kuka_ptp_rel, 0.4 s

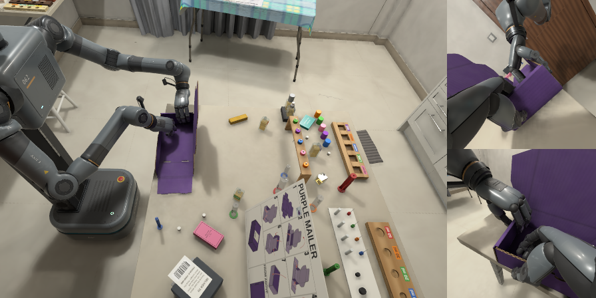R joints 26 26 -51 110 22 -68 71, 511 56 29, -16 42 -89, 99 9 -14, 27, tips 17 24 124, 25 67 124, 6 67 125, -14 60 120. L joints 28 32 -19 87 88 -74 -70, 589 113 32, 13 -31 -94, 1 95 -31, 4, tips 16 -42 121, 25 -62 124, 6 -62 123, -14 -63 120. Torso joints 653. Base. Camera 719 -745 941, 6 60 -80, 100 -2 6

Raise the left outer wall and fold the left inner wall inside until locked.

R: PTP_REL {A1 1.77, A2 0.32, A3 1.24, A4 1.46, A5 2.37, A6 -2.20, A7 -1.24}
R: GRIP(36.9)
R: SET_thumb({thumb_x -0.3, thumb_y -4.9, thumb_z -0.2})
R: SET_index({index_x 0.7, index_y 5.7, index_z 0.0})
R: SET_middle({middle_x 0.0, middle_y 5.0, middle_z 0.0})
R: SET_ring({ring_x -0.4, ring_y 7.4, ring_z -0.3})
L: PTP_REL {A1 0.40, A2 0.72, A3 -1.97, A4 2.04, A5 -3.39, A6 0.67, A7 3.65}
L: GRIP(0.0)
L: SET_thumb({thumb_x -0.1, thumb_y 1.1, thumb_z 1.9})
